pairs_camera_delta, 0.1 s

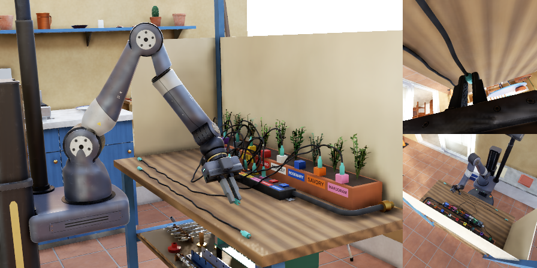R 96 185 1457, 36 83 -43, 89 -17 42, 11. Base. Camera 505, -4 -98 -19

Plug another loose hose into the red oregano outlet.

position x=-1 y=-31 z=-5 rotation rx=+6.7 ry=+4.9 rz=-0.5 grip=-11 | base forward=+0 left=+0 turn_left=+0.0
